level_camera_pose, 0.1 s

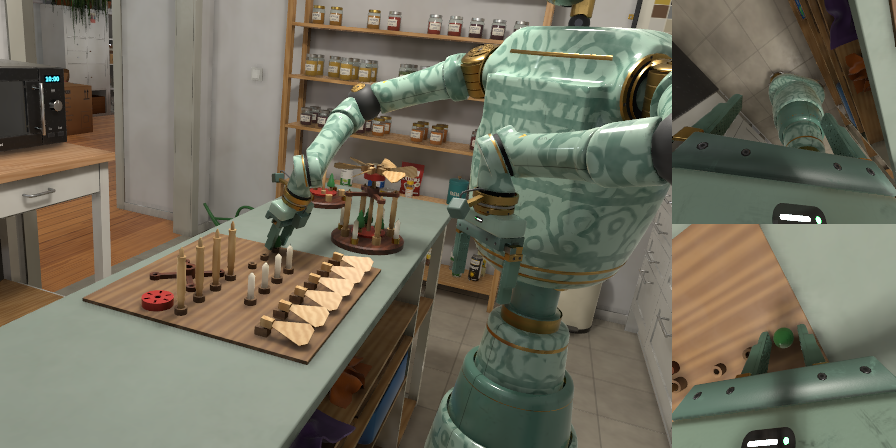R -101 471 1285, -31 93 22, 58 0 81, 38. L 271 344 846, 1 100 0, -39 0 92, 110. Base. Camera 504, 3 30 95, 100 -10 0
R475618571469593522558500581038 L568586462501600500461500592110 B500500500

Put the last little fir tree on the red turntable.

R475618571469593522558500581022
